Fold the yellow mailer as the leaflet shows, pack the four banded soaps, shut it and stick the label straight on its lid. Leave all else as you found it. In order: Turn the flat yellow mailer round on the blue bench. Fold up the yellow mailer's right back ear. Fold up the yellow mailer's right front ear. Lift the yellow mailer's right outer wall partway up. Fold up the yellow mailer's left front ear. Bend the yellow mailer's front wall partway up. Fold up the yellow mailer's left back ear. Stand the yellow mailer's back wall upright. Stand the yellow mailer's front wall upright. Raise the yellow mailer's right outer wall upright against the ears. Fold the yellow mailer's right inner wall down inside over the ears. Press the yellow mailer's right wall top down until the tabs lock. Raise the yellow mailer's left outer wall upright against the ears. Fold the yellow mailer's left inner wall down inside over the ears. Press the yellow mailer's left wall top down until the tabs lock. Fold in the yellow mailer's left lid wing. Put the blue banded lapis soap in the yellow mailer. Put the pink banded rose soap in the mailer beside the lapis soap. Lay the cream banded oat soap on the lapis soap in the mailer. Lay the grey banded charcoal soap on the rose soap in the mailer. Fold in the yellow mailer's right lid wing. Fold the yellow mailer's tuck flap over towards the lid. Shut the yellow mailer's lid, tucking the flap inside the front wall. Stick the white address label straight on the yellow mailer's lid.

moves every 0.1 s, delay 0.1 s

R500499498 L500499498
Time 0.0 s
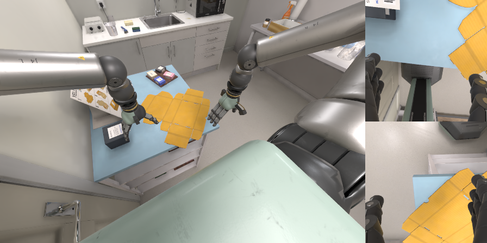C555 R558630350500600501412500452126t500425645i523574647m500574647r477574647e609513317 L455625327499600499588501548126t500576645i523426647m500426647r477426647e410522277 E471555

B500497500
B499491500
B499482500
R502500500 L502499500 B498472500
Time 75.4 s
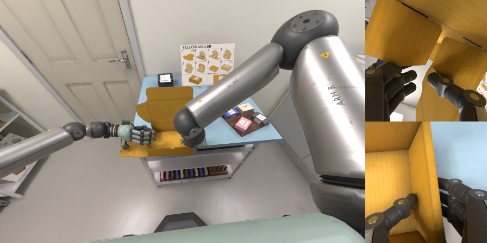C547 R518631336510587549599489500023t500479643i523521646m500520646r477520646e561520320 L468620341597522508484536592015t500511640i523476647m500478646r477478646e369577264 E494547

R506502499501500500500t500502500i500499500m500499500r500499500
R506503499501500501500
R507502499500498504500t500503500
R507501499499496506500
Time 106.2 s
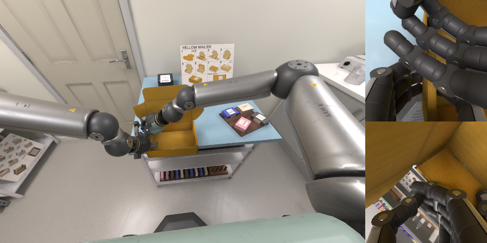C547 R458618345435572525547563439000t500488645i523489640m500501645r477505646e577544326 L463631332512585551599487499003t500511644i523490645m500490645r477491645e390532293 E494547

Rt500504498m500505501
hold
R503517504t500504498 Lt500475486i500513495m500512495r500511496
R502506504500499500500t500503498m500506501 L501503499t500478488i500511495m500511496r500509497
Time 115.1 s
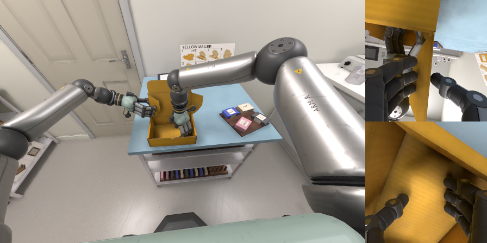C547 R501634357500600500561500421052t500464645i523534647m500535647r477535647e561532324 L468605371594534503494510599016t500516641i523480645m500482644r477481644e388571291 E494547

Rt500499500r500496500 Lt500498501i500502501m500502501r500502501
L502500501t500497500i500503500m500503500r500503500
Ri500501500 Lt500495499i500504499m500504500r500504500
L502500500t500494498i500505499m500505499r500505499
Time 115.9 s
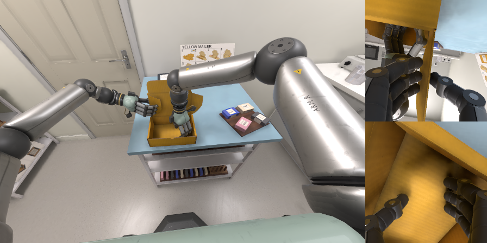C547 R501634357500600500561500421053t500464645i523534646m500534646r477535646e560532324 L469605371594534503494510599005t500511641i523487644m500488645r477486645e387571291 E494547

Lt500492498i500504500m500505499r500507499
Lt500491497i500504500m500506499r500508498
Lt500490495i500504499m500507498r500510497
L501499500t500488495i500505499m500508498r500511497
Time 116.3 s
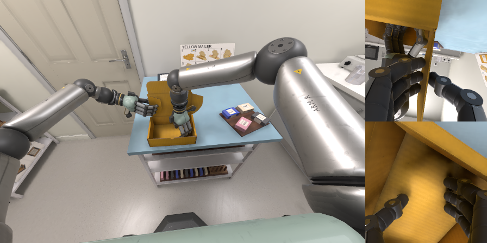C547 R501634357500600500561500421053t500464645i523534646m500534647r477535647e560532324 L469605371594534503494510599002t500509642i523491644m500489645r477487646e387571291 E494547

Ri500501501r500495501 L500499500t500487494m500509497r500511496
Rt500500501 L499499500t500490496i500503499m500507498r500508497
Lt500496498i500501499m500502499r500503499
Rr500495500 L498500500t500500499i500499500m500499500r500499500
Ri500502500 Lt500501500i500498500
L497500500m500499500r500499500
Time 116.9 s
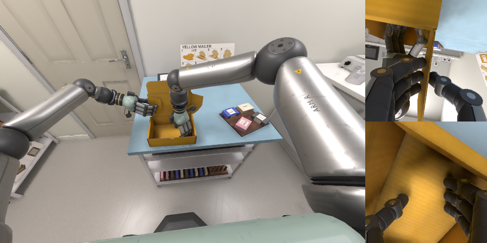C547 R501634357500600500561500421052t500464645i523534647m500534647r477535647e560532324 L468604371594534503494510599005t500511643i523491644m500489646r477486646e387571291 E494547

L497500500t500500499i500498500m500499499r500499499
Ri500502501 L496501500i500499500
Ri500502501 L494501500
L489501500t500499499i500499500m500500499
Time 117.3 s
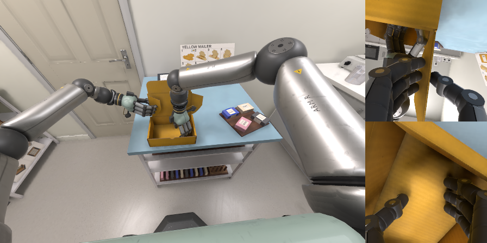C547 R501634357500600500561500421052t500464645i523534646m500534647r477535647e560532324 L467604370594534503494510599009t500513643i523489644m500486646r477483647e387571291 E494547

L476501499t500503499i500495500m500495499r500498499
L463501495t500503500i500496501m500497500r500500499
L459501484t500508501i500493501m500494501r500496499
Ri500503501 L464500475t500508502i500493502m500494502r500496501
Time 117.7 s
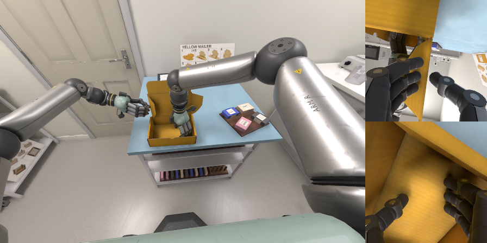C547 R501634357500600500561500421052t500464645i523534647m500534647r477535647e560532324 L454605369594534503493510599014t500515642i523486645m500484645r477482646e381568286 E494547

L478500481t500507502i500493501
Lt500505502i500495501
hold
hold
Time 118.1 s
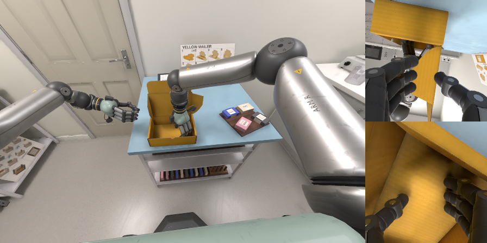C547 R501634357500600500561500421052t500464645i523534647m500534647r477535647e561532324 L447605363594534503493510599026t500522644i523479646m500478647r477478646e378567282 E494547

L501500500
Lt500501500
L500500500
hold
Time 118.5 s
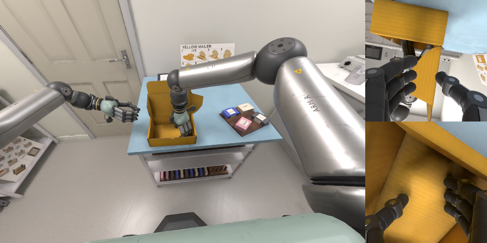C547 R501634357500600500561500421052t500464645i523534647m500535647r477535647e560532324 L447605363594534503493510599028t500523645i523478646m500478647r477478647e378567282 E494547

L500501501
hold
Rm500499500 L501500500
hold
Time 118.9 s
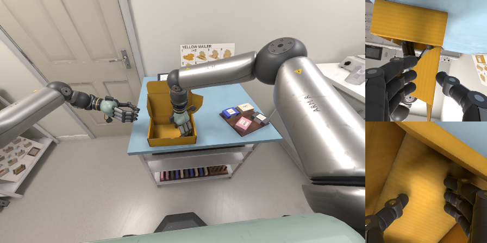C547 R501634357500600500561500421052t500464645i523534647m500535647r477535647e560532324 L446605363594534503493510599028t500524645i523478646m500478647r477478647e378567282 E494547

R501504498 L501499494499497504500t500497500i500502500m500504500r500503500
R501486498r500494500 L501498484499493510500t500495500i500504500m500505500r500505500
R501467498500500500500i500503500r500496500 L500496475500490513500m500505500
R501453497i500499499m500501500r500502500 L501494470501488514500t500495500i500504501m500505500r500505500
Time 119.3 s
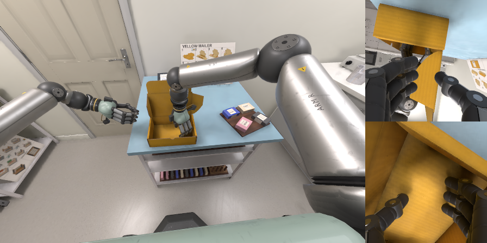C547 R501628355500600500562500421052t500464646i523537647m500534647r477530647e562527321 L446605356589545511483510598021t500521645i523481646m500482647r477481647e371568269 E494547

R503453497t500500499r500504500 L502495469500488515500t500496500i500504500r500504500
R507460498 L503496472500489515500t500497499i500501500r500502500
R518470500500501500500i500499500r500503500 L503498475500490514500t500489496i500505498m500506498r500506498
R534483499500503500500 L503499476500490513500t500499500i500501500m500501500r500501500
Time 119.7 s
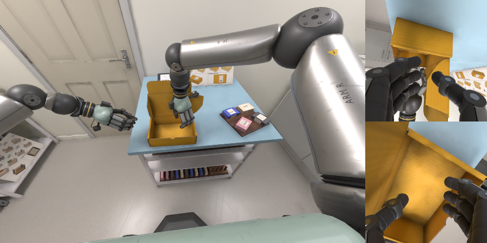C547 R505610356500600500561500421052t500464645i523535646m500534647r477533647e566518318 L446604345573563525465503594012t500516644i523484646m500486646r477485646e364564256 E494547

R547492497500504500500e538492493 L502498481500493510500t500493498i500504499m500504499r500504499
R552496495500504500500e542495491 Lt500503502i500500501m500498501r500498501
R552498496500504500500e541499490
R550499500499504500500e537501489 L501501499499500500500
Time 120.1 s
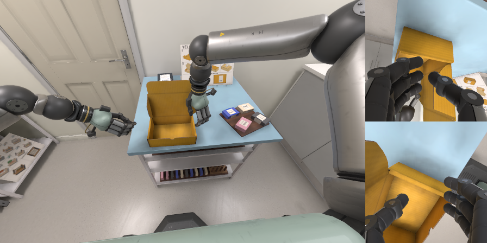C547 R525608355500600501556501417053t500464645i523535647m500535647r477534647e585516314 L446604340565569530459500591009t500514644i523486646m500487646r477486646e362562253 E494547

R548500506499504500500t500496500i500503500m500504500r500504500e531502490
R547501511500504500500t500493500i500507500m500507500r500508500 Lm500499500
R544501518500504500500t500490500i500510500m500510500r500510500 Lt500501500
R542502524500504499500
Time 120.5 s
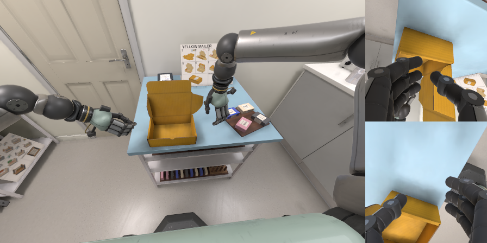C547 R544608358499600500552500414060t500460645i523538647m500539647r477539647e596516310 L446604340565570530458500591012t500515645i523485647m500486647r477485647e362562253 E494547

R539504529500504499500
R538505533500504500500
R537504535501504500500
R538504536501504500500
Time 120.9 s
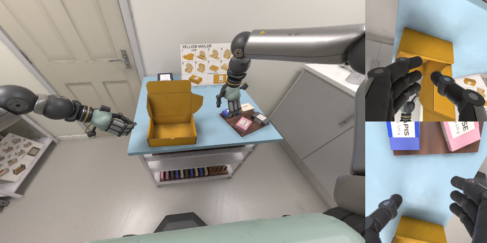C547 R563610374500600499546500411072t500454645i523544647m500545647r477544647e598520310 L446604340565570530458500591013t500516645i523485647m500486647r477485647e362562253 E494547

R537504534501504500500
R536503535501505499500 L500499499
R528502527
R513501512
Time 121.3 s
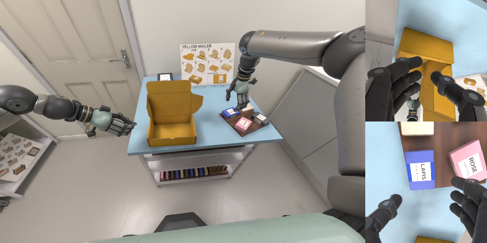C547 R578612388500600499540499408073t500454645i523545647m500545647r477544647e591525316 L446604340565570530458500591013t500516645i523485647m500486647r477485647e362562253 E494547

hold
hold
hold
hold
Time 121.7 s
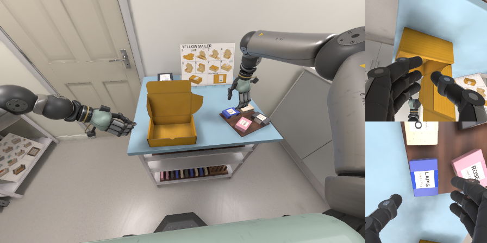C547 R579612389500600500540500409073t500454645i523545647m500545647r477544647e591526316 L446604340565570530458500591013t500516645i523485647m500486647r477485647e362562253 E494547

hold
R500501499
hold
R501500498
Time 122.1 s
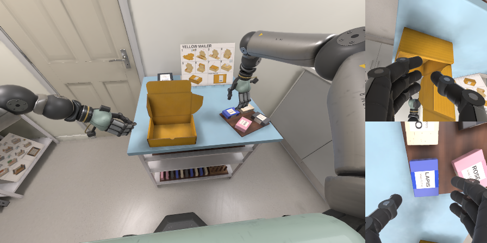C547 R579612389500600500540500408073t500454645i523545647m500545647r477544647e591526316 L446604340565570529459500591013t500516645i523485647m500486647r477485647e362562253 E494547

hold
hold
R501516499500501501500
R502532499
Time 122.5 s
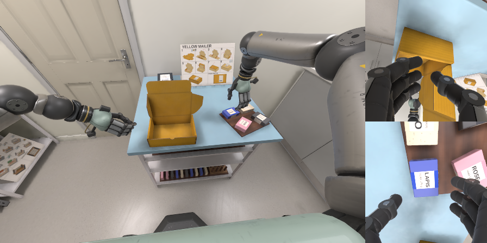C547 R579615389500600500540500408073t500454645i523545647m500545647r477544647e592527316 L446604340565570530458500591013t500516645i523485647m500486647r477485647e362562253 E494547

R502535499
R501530500
R501524499
R501517498
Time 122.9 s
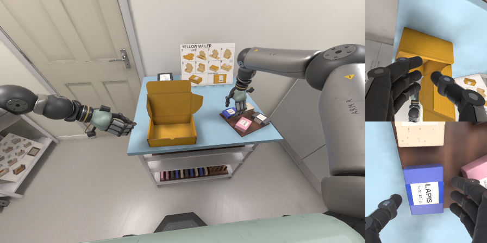C547 R579629389500600500540500408073t500454645i523545647m500545647r477544647e592535318 L446604340565570529458500591013t500516645i523485647m500486647r477485647e362562252 E494547

R500508498
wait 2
Rt500502500i500498500m500498500r500498500
Rt500506500i500495500m500495500r500495500
Rt500509500i500491500m500491500r500491500
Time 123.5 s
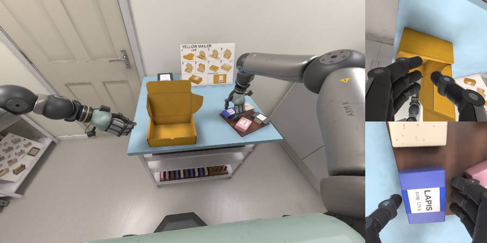C547 R579631389500600500539500408072t500454645i523544647m500544647r477544647e593536318 L446604340565570530458500591013t500516645i523485647m500486647r477485647e362562253 E494547

R501500499t500511500i500489500m500489500r500489500
Rt500512500i500488500m500488500r500488500
Rt500500501i500493500m500493500r500493500
Rt500505500i500499500m500499500r500499500
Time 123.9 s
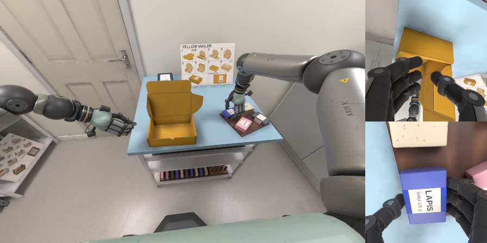C547 R579631389500600500539500408055t500462645i523534647m500535647r477534647e593536318 L446604340565570530458500591013t500516645i523485647m500486647r477485647e362562253 E494547

Rt500512498i500498499m500498499r500497499
Rt500518497i500496499m500496499r500495499
Rt500516497i500494499m500494499
Rt500516497i500491499m500491499r500490499
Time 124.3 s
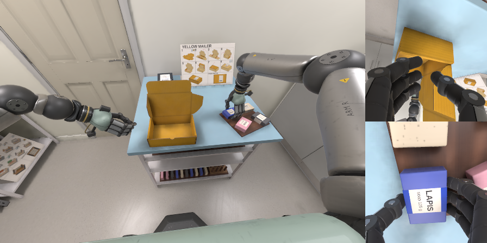C547 R579631390500600500539500408054t500463645i523535647m500535647r477535647e593536318 L446604340565570530459500591013t500516645i523485647m500486647r477485647e362562253 E494547

Ri500490498r500490498
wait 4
R500498498
hold
hold
R500484498
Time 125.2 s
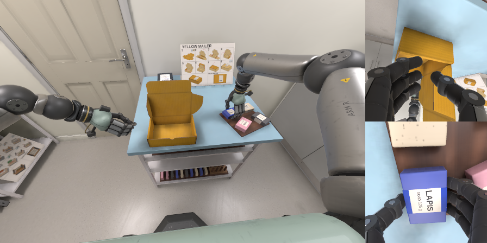C547 R579631389500600500539500408054t500463645i523535646m500535647r477535647e593536318 L446604340565570529458500591013t500516645i523485647m500486647r477485647e362562253 E494547

R499471497500501500500
R491469490
R483474481500502500500
R474480473500503500500
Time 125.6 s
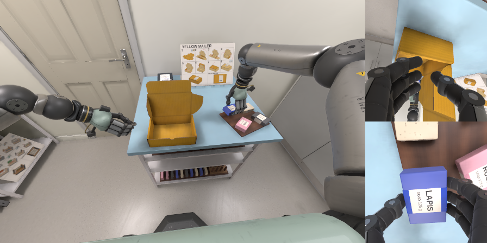C547 R575620385500600500538500407054t500463645i523535646m500535647r477535647e596529315 L446604340565570530459500591013t500516645i523485647m500486647r477485647e362562252 E494547

R467484467500504500500
R465486464500504500500
R464486464500504500500e502486493
R464486464499505500500e497485495
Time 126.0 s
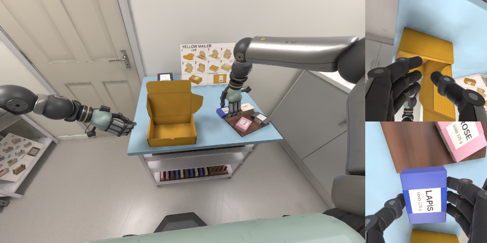C547 R560614371500600501532501405054t500463645i523535646m500535647r477535647e600523310 L446604340565570529459500591013t500516645i523485647m500486647r477485647e362562253 E494547

R463487465499505500500e494487497
R462488468500504500500e488484499
R461490473499504500500e482486502
R457492478499504501500e477492506
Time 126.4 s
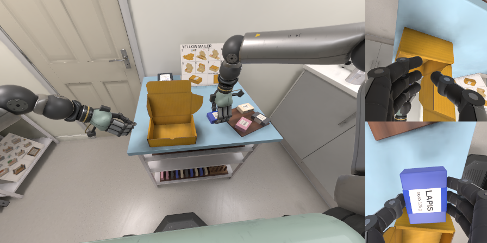C547 R543609357500600500525500403054t500463645i523535646m500535647r477535647e596517310 L446605340565570530459500591013t500516645i523485647m500486647r477485647e362562253 E494547

R456496484500504500500e473498510
R453497489500505500500e466499512
R450499494500505500500e460501513
R449500496500504501500e455497510
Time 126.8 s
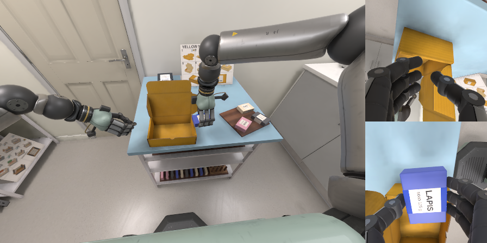C547 R522608353500600500518500402054t500463645i523535646m500535647r477535647e582515314 L446604340565570529458500591013t500516645i523485647m500486647r477485647e362562253 E494547

R449501497500504501500e451494506
R450500498500504500500e451499505
R450500498500504500500e452505504
R449501498500504501500e451507502
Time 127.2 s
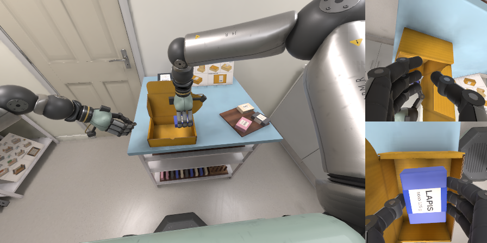C547 R499609352501600500512499401054t500463645i523535646m500535647r477535647e561515316 L446605340565570530458500591013t500516645i523485647m500486647r477485647e363562253 E494547

R451502498501504501500e453509500
R463508498501503500500
R477514498500502500500
R491510499500501501500
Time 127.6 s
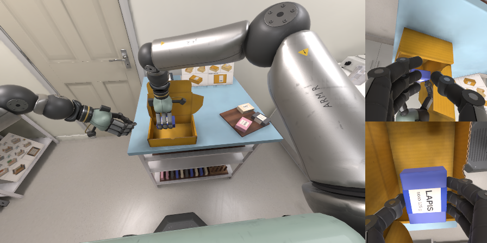C547 R482613352501600499507499400054t500463645i523535646m500535647r477535647e545519317 L446605340565570530458500591013t500516645i523485647m500486647r477485647e363562253 E494547

hold
R502499499
hold
R501500498
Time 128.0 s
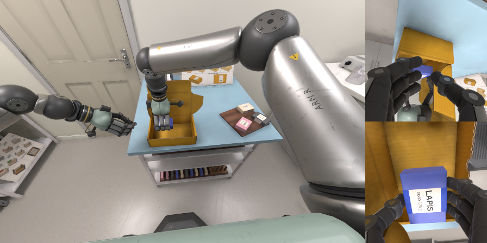C547 R481614352500600500507500400054t500463645i523535646m500535647r477535647e545520317 L446604340565570530459500591013t500516645i523485647m500486647r477485647e363562253 E494547

R501509498
R502520497
R502527498501500500500
R502528499
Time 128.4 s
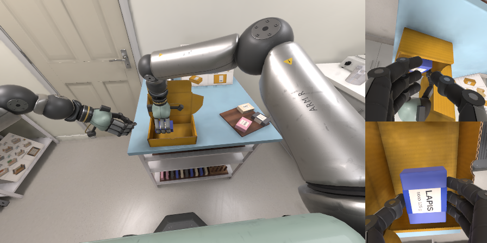C547 R481622351500600500507500400054t500463645i523535646m500535647r477535647e545525319 L446604340565570529458500591013t500516645i523485647m500486647r477485647e363562253 E494547

R502527498
R501523498
R501516499
R501510499
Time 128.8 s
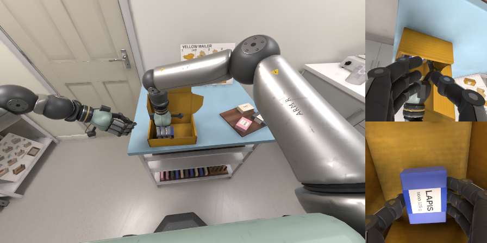C547 R482632351500600500507500400054t500463645i523535646m500535647r477535647e544531320 L446604340565570530458500591013t500516645i523485647m500486647r477485647e363562253 E494547

R501503499
hold
hold
R501499499
hold
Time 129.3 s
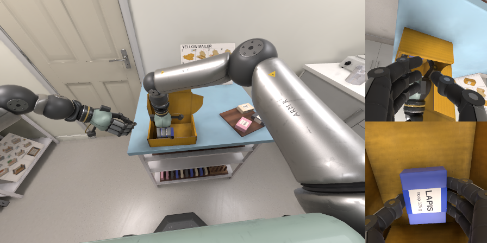C547 R481633351500600501507501400054t500463645i523535646m500535647r477535646e544531321 L446605340565570529458500591013t500516645i523485647m500486647r477485647e363562253 E494547

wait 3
R501499499
hold
hold
Ri500492499r500491499
Rt500508499i500496500m500496500r500496500
Rt500499500i500500501m500500501r500500501
Ri500501500m500501500r500501500
Rt500499500
Ri500501499m500501499r500501499
Rt500499500i500502500m500502500r500502500
Rt500495500i500505500m500505500r500505500
Rt500494500
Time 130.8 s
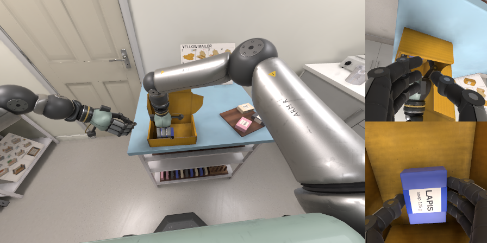C547 R481633351500600501507501400060t500460645i523538647m500538647r477538647e544531321 L446604340565570530458500591013t500516645i523485647m500486647r477485647e363562253 E494547

Rt500496500
hold
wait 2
R501491499
R501478499
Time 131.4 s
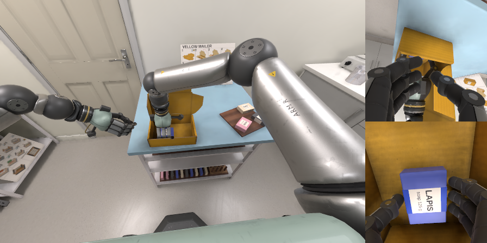C547 R482632351500600501507500400066t500457645i523541647m500541647r477541647e544531320 L446604340565570530458500591013t500516645i523485647m500486647r477485647e363562253 E494547

R502466499
R502459499499500500500
R509461499499498500500
R521470500500496500500
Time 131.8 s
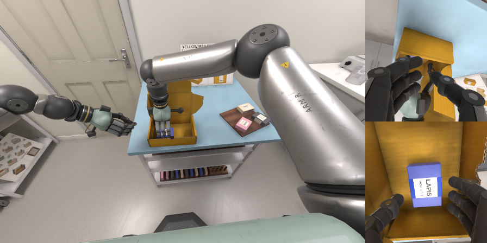C547 R482617351500600500508500400066t500457645i523541647m500541647r477541647e547522318 L446604340565570530459500591013t500516645i523485647m500486647r477485647e363562253 E494547

R535481500500493500500
R547490501499491500500
R553495501499490500500e542490497
R555496500500490500500e544490494
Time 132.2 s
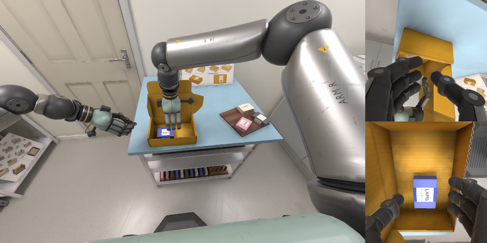C547 R498610352500600500519500402066t500457645i523541647m500541647r477541647e564516317 L446604340565570529459500591013t500516645i523485647m500486647r477485647e363562253 E494547

R554496500500490500500e542492493
R553497500500490500500
R554497501500489500500
R554497502500489499500
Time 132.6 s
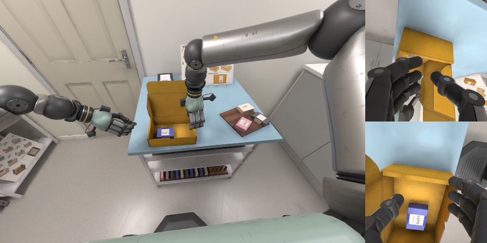C547 R521609352499600500534500406066t500457645i523541647m500541647r477541647e584513312 L446605340565570530459500591013t500516645i523485647m500486647r477485647e362562253 E494547

R554498503499490499500t500497500i500503500m500503500r500503500
R553499504499490500500
R552500507500490500500i500503500m500503500r500503500e529499485
R552501509500490500500e524499486
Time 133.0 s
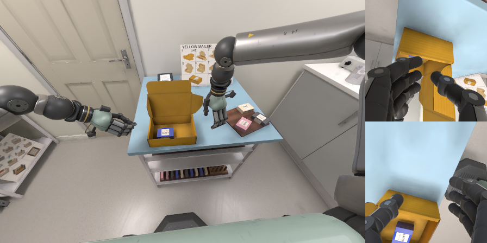C547 R545609354500600499549500413070t500455645i523543647m500543647r477543647e599513306 L446605340565570530459500591013t500516645i523485647m500486647r477485647e362563253 E494547

R552502511500490500500e523505489
R551504512500489500500e524514493
R552504513500489500500
R552504513500490499500
